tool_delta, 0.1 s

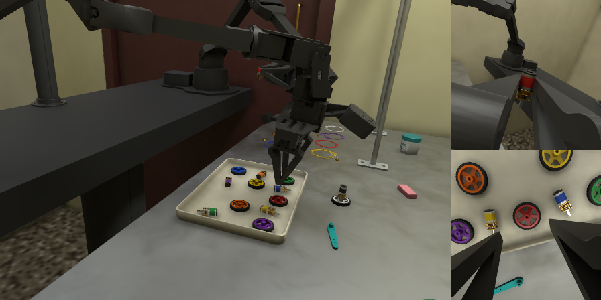R 113 234 516, -9 99 4, 40 0 92, 44. L 85 89 722, -84 -12 -52, -52 -6 85, 11. Camera 296, 1 35 94, 100 -4 0

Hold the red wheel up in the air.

R500500500500500500499 L509497494502506504490
